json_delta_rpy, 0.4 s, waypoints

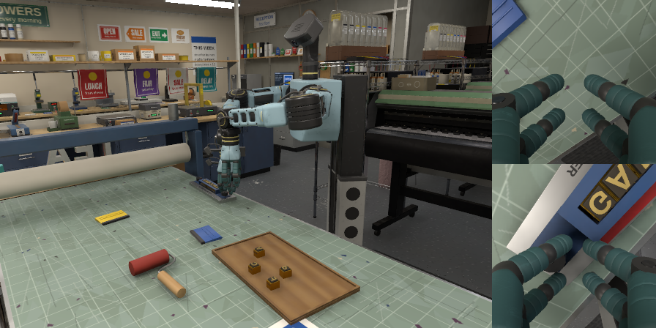R 396 72 38, 1 -1 -100, -32 -95 0, 8, tips 23 -9 129, 19 16 131, -19 16 131, -19 -16 131. L 369 277 139, 0 0 -100, -11 -99 0, 17, tips 18 16 131, 19 -17 131, -19 -16 131, -19 16 131. Base. Camera 317 1441 514, 0 -97 -26, -100 1 -3

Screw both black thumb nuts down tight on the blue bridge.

{"right": {"position": {"x": -1.2, "y": 10.7, "z": 19.3}, "rotation": {"roll": 0.5, "pitch": 0.4, "yaw": 2.1}, "grip": 0.27, "thumb": {"thumb_x": -8.5, "thumb_y": -21.7, "thumb_z": 3.7}, "index": {"index_x": 0.0, "index_y": 0.4, "index_z": -0.2}, "middle": {"middle_x": 0.0, "middle_y": 0.7, "middle_z": 0.1}, "ring": {"ring_x": 0.0, "ring_y": -0.2, "ring_z": 0.0}}, "left": {"position": {"x": -0.4, "y": 1.0, "z": -0.2}, "rotation": {"roll": -0.1, "pitch": 0.0, "yaw": 0.0}, "thumb": {"thumb_x": 0.1, "thumb_y": 0.3, "thumb_z": -0.3}, "index": {"index_x": 0.0, "index_y": -0.2, "index_z": 0.5}, "middle": {"middle_x": 0.0, "middle_y": -0.2, "middle_z": -0.5}, "ring": {"ring_x": 0.0, "ring_y": -0.4, "ring_z": -0.3}}, "base": {"forward": -0.1, "left": 0.0, "turn_left": 0.0}}
